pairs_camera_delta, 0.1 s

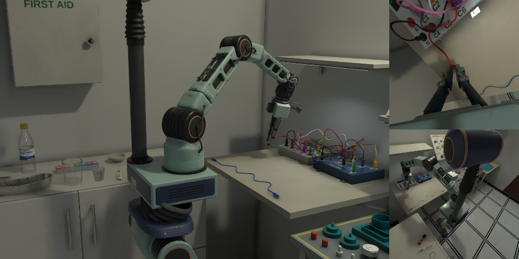R 341 40 1827, -17 88 44, 6 45 -89, 11. Base. Camera 555, 0 -97 -23

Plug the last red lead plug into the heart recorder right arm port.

position x=+2 y=-30 z=+23 rotation rx=+0.5 ry=-0.9 rz=-18.2 grip=-11 | base forward=+0 left=+0 turn_left=+0.0
